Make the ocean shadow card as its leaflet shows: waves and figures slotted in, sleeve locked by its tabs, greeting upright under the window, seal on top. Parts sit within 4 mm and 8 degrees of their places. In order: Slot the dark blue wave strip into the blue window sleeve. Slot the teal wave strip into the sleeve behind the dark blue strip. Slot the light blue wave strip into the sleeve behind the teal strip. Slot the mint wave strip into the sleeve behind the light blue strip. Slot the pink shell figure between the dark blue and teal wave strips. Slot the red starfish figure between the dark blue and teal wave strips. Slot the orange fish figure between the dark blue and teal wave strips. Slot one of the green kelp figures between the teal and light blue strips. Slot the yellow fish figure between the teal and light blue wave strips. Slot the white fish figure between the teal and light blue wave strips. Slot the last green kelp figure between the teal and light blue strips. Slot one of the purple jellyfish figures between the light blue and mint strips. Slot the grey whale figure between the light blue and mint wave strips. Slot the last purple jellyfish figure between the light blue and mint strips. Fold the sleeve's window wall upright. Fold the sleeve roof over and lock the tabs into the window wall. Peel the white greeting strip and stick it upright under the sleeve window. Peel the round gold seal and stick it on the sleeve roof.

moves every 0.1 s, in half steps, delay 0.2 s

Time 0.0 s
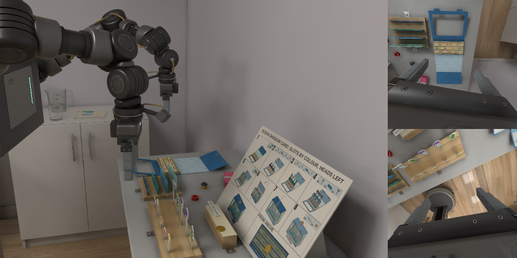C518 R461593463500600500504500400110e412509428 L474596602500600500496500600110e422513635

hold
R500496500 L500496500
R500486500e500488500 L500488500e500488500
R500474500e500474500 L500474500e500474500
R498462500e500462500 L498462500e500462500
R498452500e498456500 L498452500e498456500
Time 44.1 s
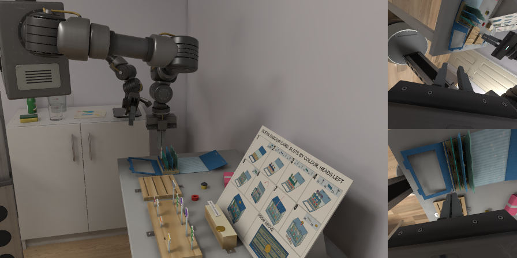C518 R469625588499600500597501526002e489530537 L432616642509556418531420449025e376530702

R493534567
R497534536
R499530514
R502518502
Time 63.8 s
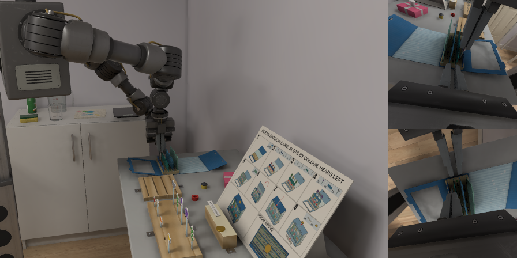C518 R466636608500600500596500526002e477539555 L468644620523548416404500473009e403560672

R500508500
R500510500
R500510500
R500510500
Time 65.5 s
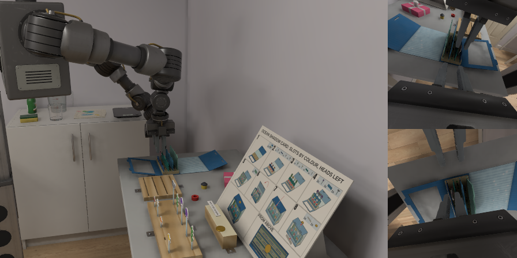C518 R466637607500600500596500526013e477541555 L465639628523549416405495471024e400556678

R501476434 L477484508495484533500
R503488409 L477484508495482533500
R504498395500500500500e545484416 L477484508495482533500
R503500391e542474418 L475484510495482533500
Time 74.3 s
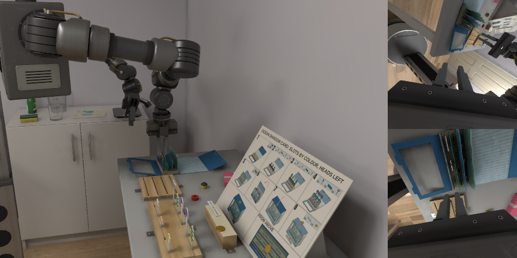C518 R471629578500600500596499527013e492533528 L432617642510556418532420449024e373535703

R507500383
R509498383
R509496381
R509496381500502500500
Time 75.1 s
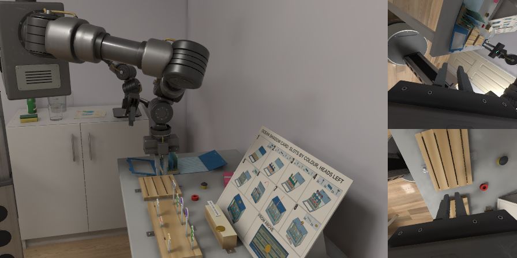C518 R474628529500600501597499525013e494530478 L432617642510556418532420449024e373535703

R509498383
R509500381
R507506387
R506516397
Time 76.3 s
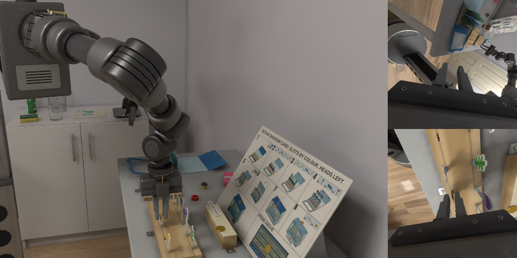C518 R478639480500600500597500525013e470528435 L432617642510556418532420449024e372535703

hold
R500500500500500500487
Re504496506
hold
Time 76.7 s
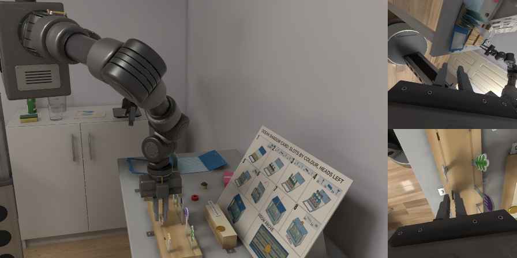C518 R477639480500600500597500525013e470528435 L432617642510556418532420449024e372535703

hold
R500496500
R500480500
R500462502
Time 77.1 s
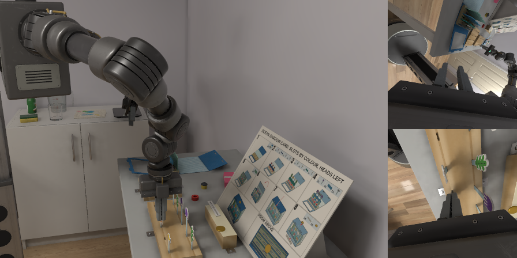C518 R478639480500600500597500525002e470527435 L432617642510556418532420449024e373535703

R500452506
R503452514
R507458544
R510464573
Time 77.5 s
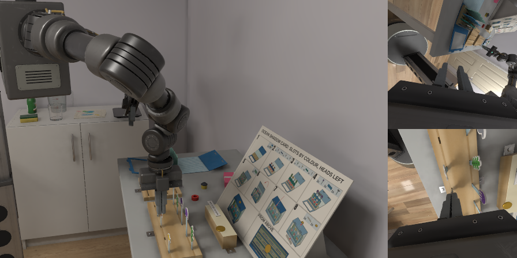C518 R478633481500600500597500525002e469525433 L432617642510556418532420449024e373535703

R510470596
R506476606e571498591
R501484608500498500500e571498605
R497488609
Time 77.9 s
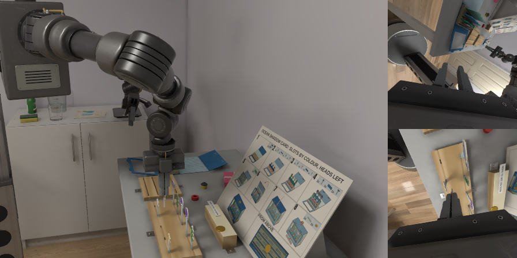C518 R479625494500600500597500525002e476524442 L432617642510556418532420449024e373535703

R493492611
R491496609
R489500611500498502500
R489500611
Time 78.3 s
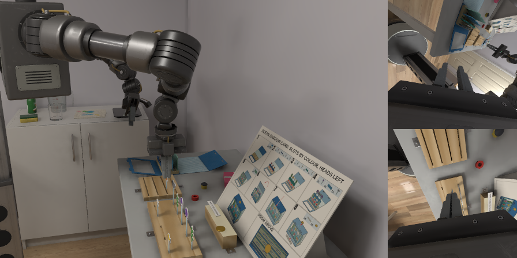C518 R479622517500600500597500525002e490524464 L432617642510556418532420449024e372535703

R487502609e522502621
R487502607
R487504609
R487508609
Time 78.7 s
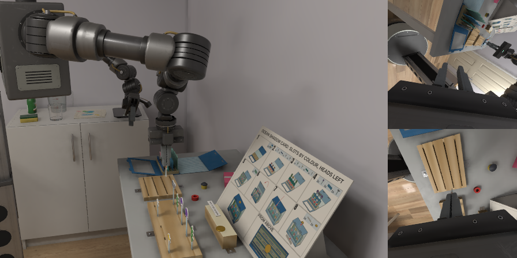C518 R477622540499600500597501526002e496526489 L432617642510556418532420449024e372535703

R487512609500498498500
R487514607
R488520605
R490524599e473514592
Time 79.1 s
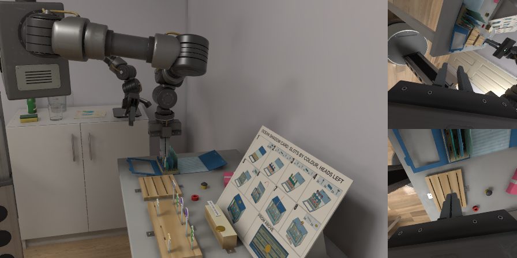C518 R474624562500600500596500527002e496529513 L432617642510556418532420449024e372535703

R494530581502500500500
R499536558
R500538530
R501532510
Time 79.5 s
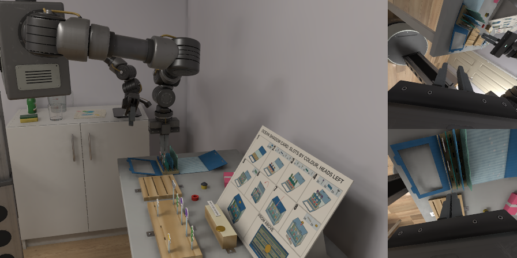C518 R472629583500600499596500527002e491532532 L432617642510556418532420449024e373535703

R500518500
R500506498
hold
hold
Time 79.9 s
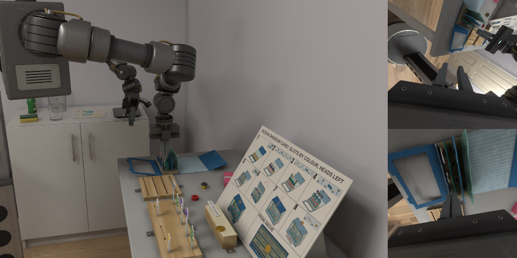C518 R472635587500600500596500527002e488537536 L432617642510556418532420449024e373535703

hold
R502500498 L500500500
R502502496
R500504498
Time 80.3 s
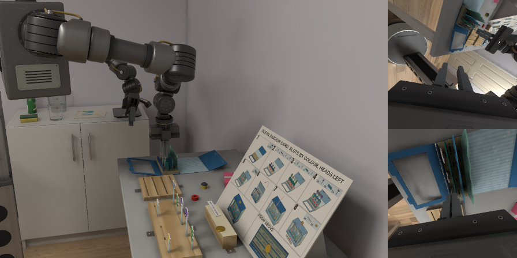C518 R472635587500600500596500527002e488537536 L432617642510556418532420449024e373535703

R498506498
R498506500
R500508500
R500510500
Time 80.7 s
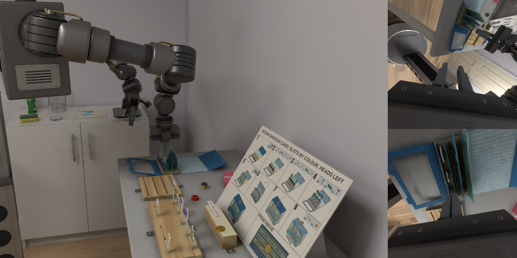C518 R472636586500600500596500527002e488537536 L432617642510556418532420449024e373535703

R500510498
R500508498
R500508500
R500508500
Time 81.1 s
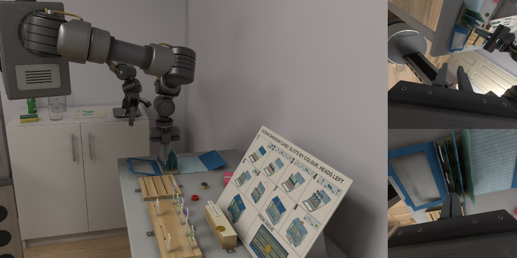C518 R472638586500600500596500527002e488539536 L432617642510556418532420449024e373535703

hold
hold
R500500500500500500511
hold
hold
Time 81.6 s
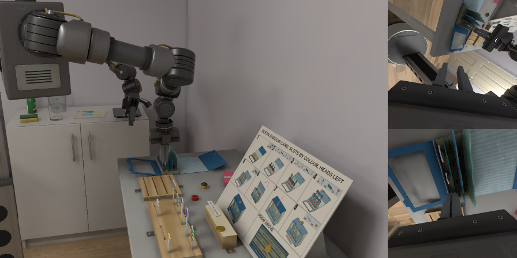C518 R472639586500600500596500527002e488540536 L432617642510556418532420449024e373535703

hold
R500498498
R502482496
R503466490
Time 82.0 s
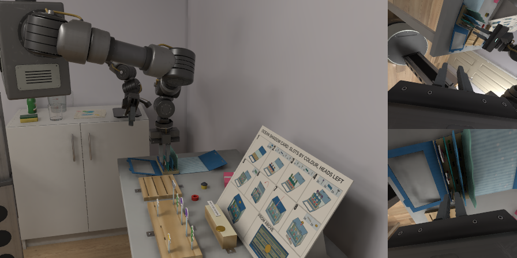C518 R472639586500600500596500527013e488540536 L432617642510556418532420449024e373535703

R507458467
R511462441
R517466414e532468419
R518470396
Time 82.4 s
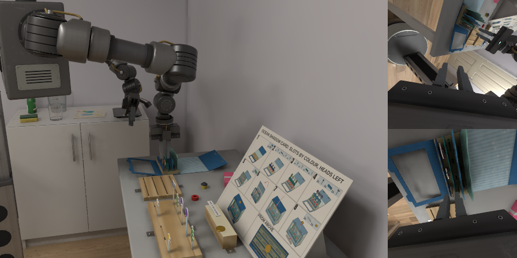C518 R473634583500600500596500527013e490536533 L432617642510556418532420450024e373535703

R517470388500502500500
R517474390
R517476392
R517478390e503472387
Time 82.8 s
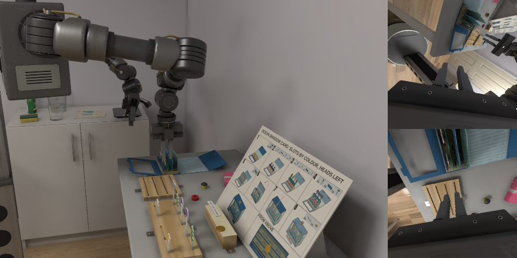C518 R476627564500600500596499527013e496530513 L432617642510556418532420449024e372535703

R517480390498502502500
R519482388
R519488388
R519490388
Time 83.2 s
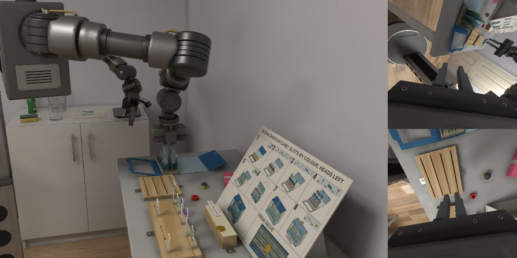C518 R480622541500600500597500526013e497525489 L432617642510556418532420449024e373535703

R519498388
R521506392e455490389
R522520400e454498407
R519530416e460504429
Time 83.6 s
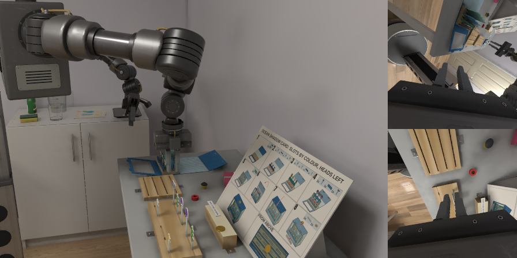C518 R484620518500600500597500526013e490523464 L432617642510556418532420449024e373535703

R513540443
R508542471
R503538490
R500530498
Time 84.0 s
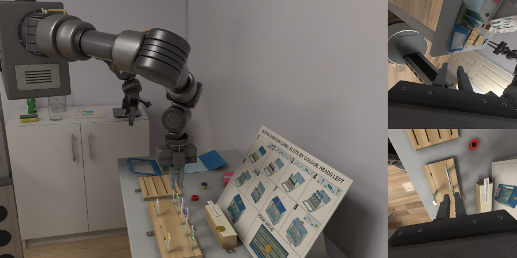C518 R488626500500600500597500525013e482523449 L432617642510556418532420449024e373535703

R500516500
hold
hold
hold
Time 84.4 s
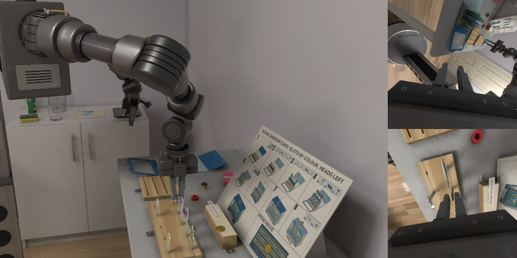C518 R488632499499600500597501525013e482527450 L432617642510556418532420449024e373535703

hold
R500500502
hold
R500500502
hold
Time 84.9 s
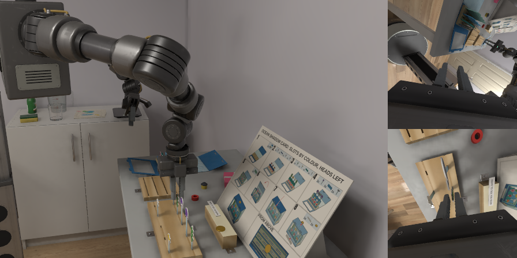C518 R488632499500600500597500525013e482527450 L432617642510556418532420449024e373535703

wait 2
R498500500500500500487
hold
R500500500
R500500500
R500490500
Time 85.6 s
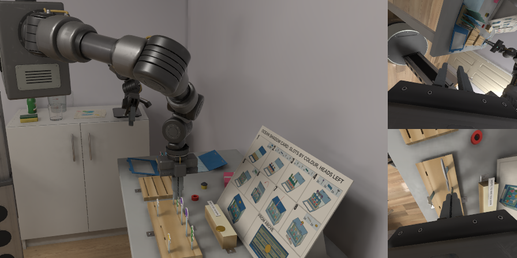C518 R488632499500600500597500525002e482527450 L432617642510556418532420449024e373535703

R500470500
R500456504
R505452510
R512456529
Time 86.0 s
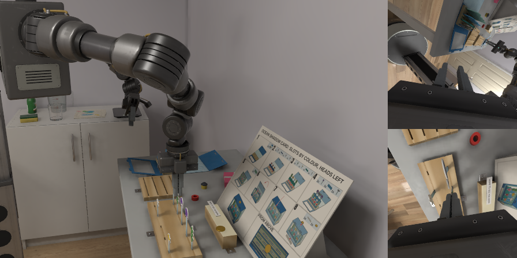C518 R488628499500600500597500525002e482525449 L432617642510556418532420449024e373535703

R519464561500500500500
R519472589e546482579
R512480605
R503484610
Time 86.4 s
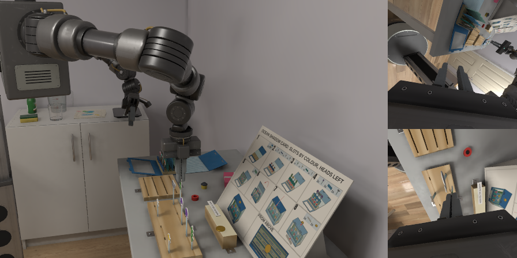C518 R491620508500600500597500525002e484522453 L432617642510556418532420449024e373535703

R493488613
R485490612
R479494608
R475494610502498500500
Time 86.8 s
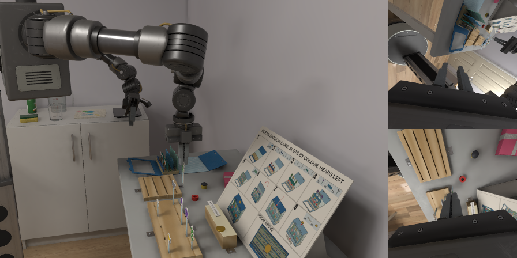C518 R491617531500600500597500525002e494520474 L432617642510556418532420449024e372535703

R471496611e509502616
R471494609e503494614
R468494607500500500500e495500615
R466496605e489506611
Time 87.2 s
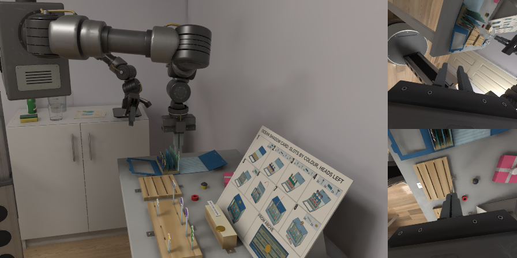C518 R486616554500600500597500526002e498521497 L432617642510556418532420449024e372535703

R464496607
R464496607e477494608
R464494607e469480611 Le502494500
R464498607500498500500e461486611
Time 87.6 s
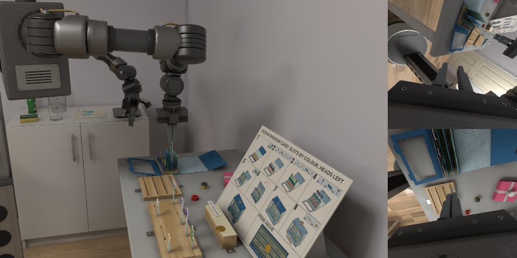C518 R479615576500600500597500526002e496522520 L432617642510556418532420449024e373535703

R466500607
R472512599
R479520592
R486534571
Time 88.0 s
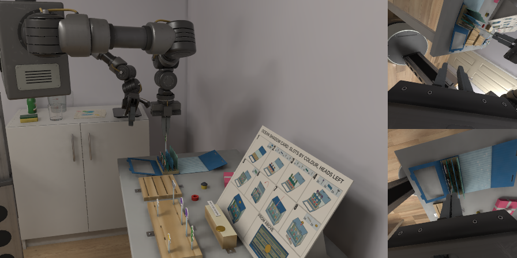C518 R472615598499600500596501527002e488520543 L432617642510556418532420449024e373534703

R494550547
R500554524
R503546508
R502530500
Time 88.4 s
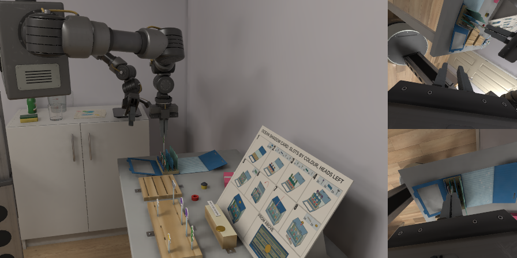C518 R469623612499600499596501527002e479526557 L432617642510556418532420449024e373534703

hold
hold
hold
hold
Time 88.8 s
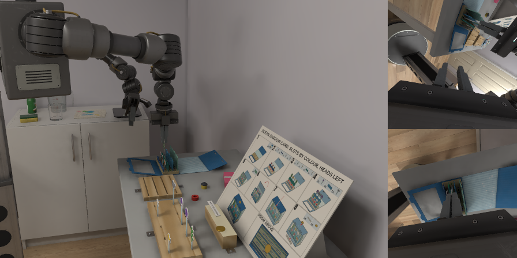C518 R470628612500600500596500527002e476531559 L432617642510556418532420449024e373534703

hold
R500500498
R500500496
hold
hold
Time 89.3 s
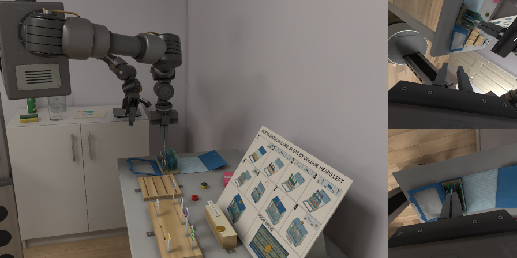C518 R470628612500600500596500527002e477530559 L432617642510556418532420449024e373534703

hold
R500502500
R500506500
R500510498
R500510498
R500508500
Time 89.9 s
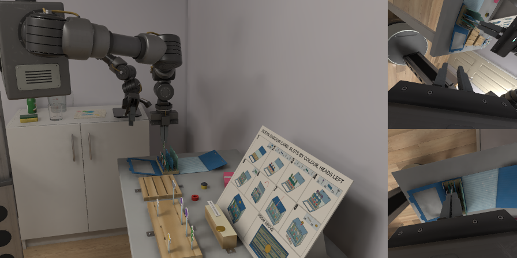C518 R470629612500600500596500527002e477531559 L432617642510556418532420449024e373534703

R500508500
R500510500
R500510500
R500506500
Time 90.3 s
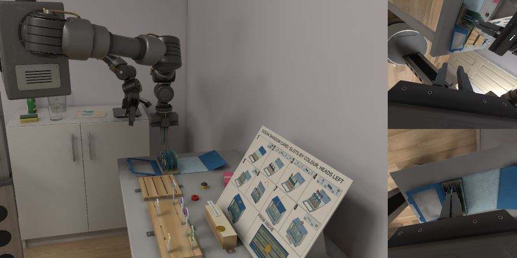C518 R470631612500600500596500527002e476532559 L432617642510556418532420449024e373534703

hold
hold
R500500498500500500511
hold
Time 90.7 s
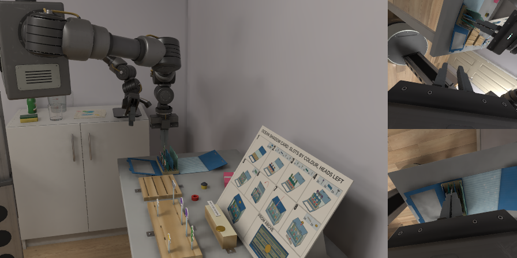C518 R470632612500600500596500527002e476533559 L432617642510556418532420449024e373534703

hold
hold
R498496500
R500480500
R502460496e512466495
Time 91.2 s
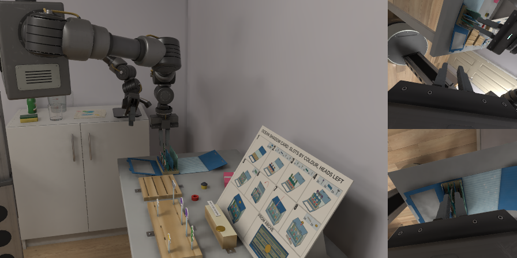C518 R470632612500600500596500527013e476533559 L432617642510556418532420449024e373534703

R502456480
R505462459
R510474429
R512484405
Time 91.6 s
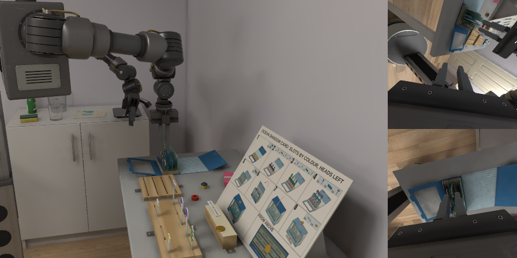C518 R470626610500600500596500527013e478528557 L432617642510556418532420449024e373535703

R513494389
R513498385500500500500e546490402
R511498385e539486405
R511498387
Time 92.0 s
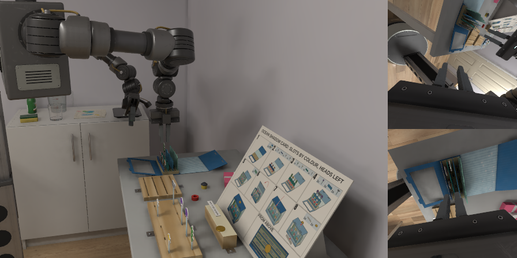C518 R472622592500600500596500527013e488525541 L432617642510556418532420449024e373535703

R509500387500502500500
R509500385
R509498385
R511498385
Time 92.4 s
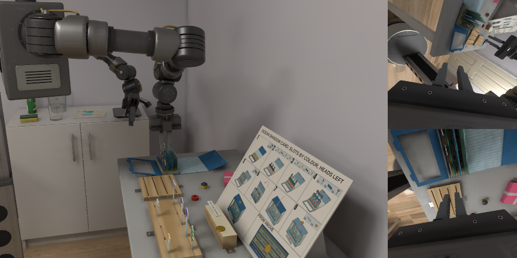C518 R474622569500600501596499526013e496523519 L432617642510556418532420449024e373535703

R511498385e499490390
R509498385498502502500
R509498387
R509500387
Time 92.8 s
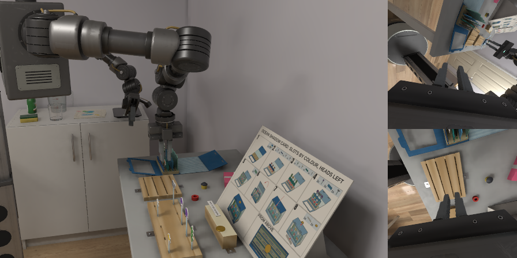C518 R476622544500600501597499526013e497522495 L432617642510556418532420449024e373535703

R509500385
R509500385
R509498385e447488384
R509500387
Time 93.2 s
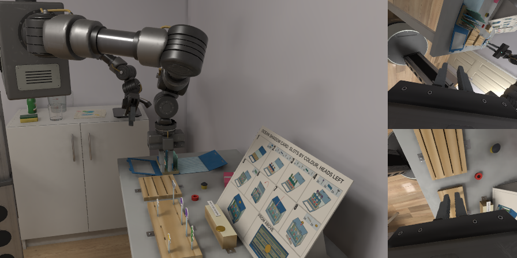C518 R478621521500600500597500525013e492521470 L432617642510556418532420449024e373535703

R509502389500502500500
R509504387
R511504385
R511506385
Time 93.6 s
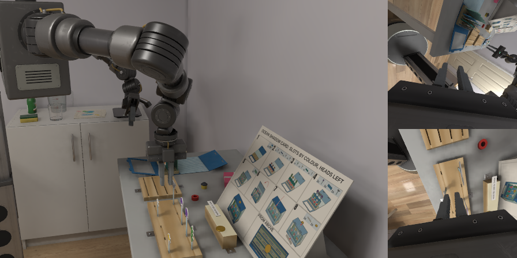C518 R480621497499600500597500525013e479520445 L432617642510556418532420449024e373534703

R511510389
R511516389
R513522393
R512528405
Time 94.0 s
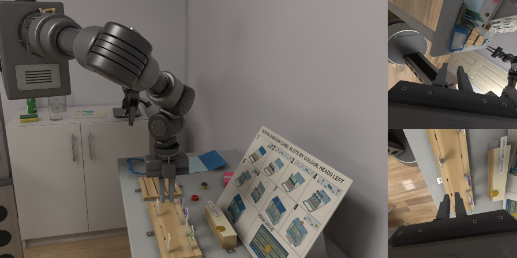C518 R482623473499600501597500524013e462520427 L432617642510556418532420449024e373534703

R508534429
R505536457
R503534482
R502530494
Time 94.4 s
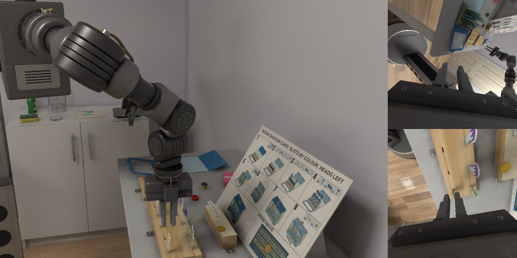C518 R484629454499600501597501524013e452520420 L432617642510556418532420449024e373534703

R500518500
hold
hold
hold
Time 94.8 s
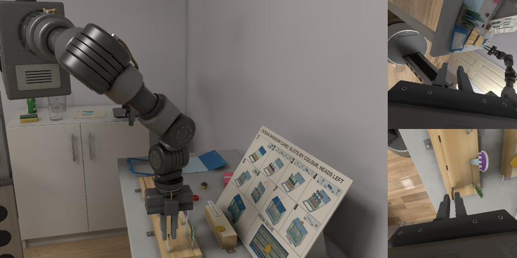C518 R485635451499600500597500524013e454521421 L432617642510556418532420449024e373534703

hold
hold
R500500502
R500500504
hold
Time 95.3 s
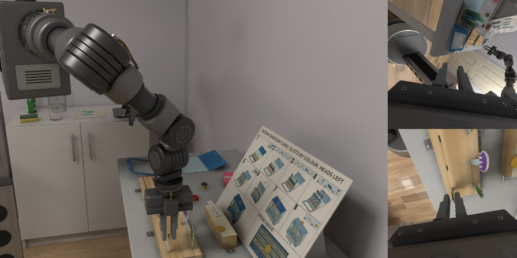C518 R485635451500600500597500524013e454521421 L432617642510556418532420449024e373534703

hold
hold
R500500500500500500487
hold
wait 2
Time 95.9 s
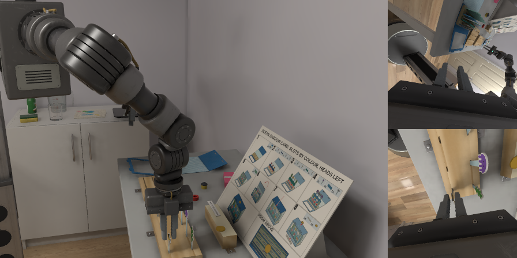C518 R485635452500600500597500524013e454521421 L432617642510556418532420449024e373534703

R500488500
R498468500
R498454502
R498448506
